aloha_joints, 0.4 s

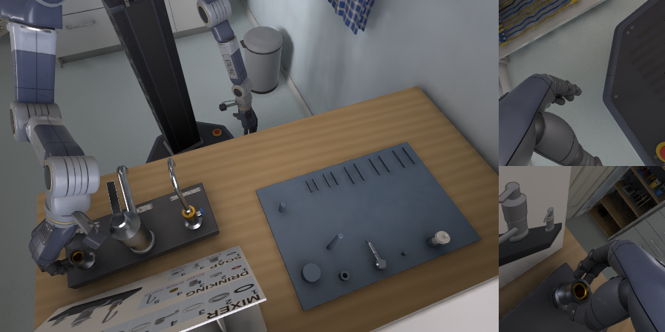R joints 54 40 -58 87 -3 -105 81, 481 -426 884, 0 0 -100, 11 -99 0, 31, tips 14 24 124, 23 71 126, 6 70 125, -10 43 56, -22 42 51. L joints -12 -19 14 37 23 -12 -24, 82 240 435, -49 0 -87, -87 0 49, 96, tips 15 12 123, 21 -106 124, 4 -106 125, -13 -107 122, -28 -104 102. Torso joints 605. Base. Camera 803 -199 1505, -42 28 -86, 57 82 0
[-0.206, -0.326, 0.253, 0.649, 0.409, -0.212, -0.425, 1.00, 0.015, 0.012, 0.123, 0.021, -0.106, 0.124, 0.004, -0.106, 0.125, -0.013, -0.107, 0.122, -0.028, -0.104, 0.102, 0.944, 0.698, -1.019, 1.514, -0.058, -1.829, 1.421, 0.33, 0.014, 0.024, 0.124, 0.023, 0.071, 0.126, 0.006, 0.070, 0.125, -0.010, 0.043, 0.056, -0.022, 0.042, 0.051, 0.605, 0.000, 0.000, 0.000]

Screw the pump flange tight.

[-0.203, -0.327, 0.252, 0.653, 0.406, -0.214, -0.424, 1.00, 0.015, 0.012, 0.123, 0.021, -0.106, 0.124, 0.004, -0.106, 0.125, -0.013, -0.107, 0.122, -0.028, -0.104, 0.102, 1.322, 0.647, -1.200, 1.697, 0.224, -1.400, 0.682, 0.36, 0.015, 0.022, 0.124, 0.023, 0.072, 0.126, 0.006, 0.072, 0.125, -0.010, 0.042, 0.058, -0.022, 0.041, 0.052, 0.605, 0.000, 0.000, 0.000]
